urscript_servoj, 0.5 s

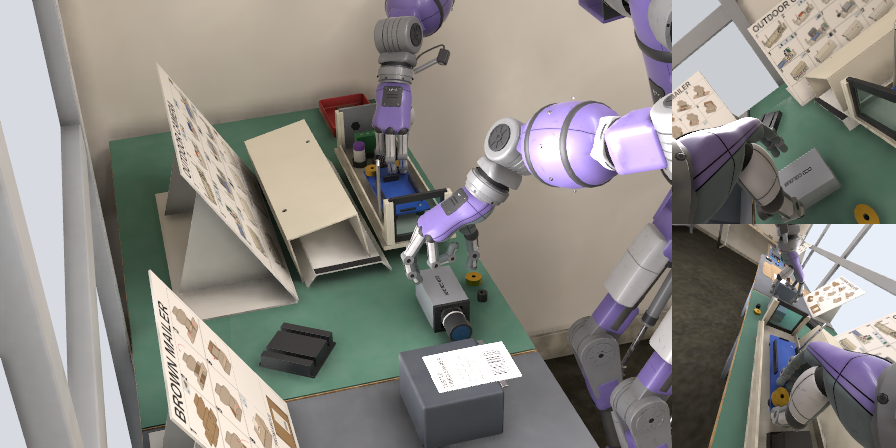R joints 104 62 -99 111 91 -41 -19, 453 -156 36, 0 -1 -100, 43 90 -1, 30, tips 15 24 125, 24 69 125, 6 69 125, -10 40 65. L joints 120 57 -120 122 41 -58 84, 488 195 42, 0 0 -100, -100 1 0, 70, tips 15 -4 125, 24 -89 126, 7 -90 125, -10 -41 66. Torso joints 461. Base. Camera 900 1457 959, -17 -83 -53, -97 23 -6
servoj([1.8073, 1.0774, -1.7239, 1.9459, 1.5929, -0.7164, -0.3365]) # right
rq_move(176) # right
set_thumb([0.015, 0.024, 0.125]) # right
set_index([0.024, 0.069, 0.125]) # right
set_middle([0.006, 0.069, 0.125]) # right
set_ring([-0.010, 0.040, 0.065]) # right
servoj([2.1020, 0.9907, -2.0928, 2.1216, 0.7178, -1.0050, 1.4648]) # left
rq_move(68) # left
set_thumb([0.015, -0.004, 0.125]) # left
set_index([0.024, -0.089, 0.126]) # left
set_middle([0.007, -0.090, 0.125]) # left
set_ring([-0.010, -0.041, 0.066]) # left
set_torso([0.461])
set_base([0.000, 0.000, 0.0000])

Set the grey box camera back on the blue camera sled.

servoj([1.7394, 0.8087, -1.5693, 1.5081, 2.0736, -1.3372, -1.5304]) # right
rq_move(177) # right
set_thumb([0.015, 0.025, 0.124]) # right
set_ring([-0.010, 0.040, 0.066]) # right
